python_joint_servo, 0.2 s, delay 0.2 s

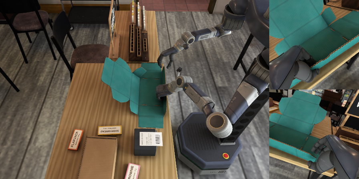R joints 105 45 -116 117 38 -41 35, 426 -209 865, 16 41 -90, 99 -10 14, 30, tips 15 24 124, 21 69 125, 4 69 126, -13 70 121, -28 72 109. L joints 34 60 -104 97 33 -55 70, 462 5 823, -12 -21 -97, -97 22 7, 0, tips 16 -33 123, 21 -46 124, 3 -45 124, -11 -44 120, -27 -49 109. Torso joints 588. Base. Camera 667 824 1843, -2 -65 -76, -100 3 0
right.servo_j([1.833, 0.792, -2.026, 2.034, 0.669, -0.721, 0.604])
right.gripper.move(0.030)
right.move_thumb(0.015, 0.024, 0.124)
right.move_index(0.021, 0.069, 0.125)
right.move_middle(0.004, 0.069, 0.126)
right.move_ring(-0.013, 0.070, 0.121)
right.move_little(-0.028, 0.072, 0.109)
left.servo_j([0.592, 1.047, -1.811, 1.687, 0.577, -0.963, 1.230])
left.gripper.move(0.000)
left.move_thumb(0.016, -0.033, 0.123)
left.move_index(0.021, -0.046, 0.124)
left.move_middle(0.003, -0.045, 0.124)
left.move_ring(-0.011, -0.044, 0.120)
left.move_little(-0.027, -0.049, 0.109)
torso.move(0.588)
base.move(0.000, 0.000, 0.000)

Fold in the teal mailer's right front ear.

right.servo_j([1.604, 0.824, -1.899, 1.894, 0.698, -0.688, 0.677])
right.move_thumb(0.015, 0.024, 0.125)
right.move_middle(0.004, 0.069, 0.125)
right.move_little(-0.028, 0.073, 0.109)
left.servo_j([0.586, 1.036, -1.820, 1.669, 0.581, -0.959, 1.230])
left.move_thumb(0.020, -0.071, 0.103)
left.move_index(0.018, -0.026, 0.114)
left.move_middle(0.006, -0.035, 0.119)
left.move_ring(-0.011, -0.043, 0.120)
left.move_little(-0.027, -0.050, 0.109)
torso.move(0.586)
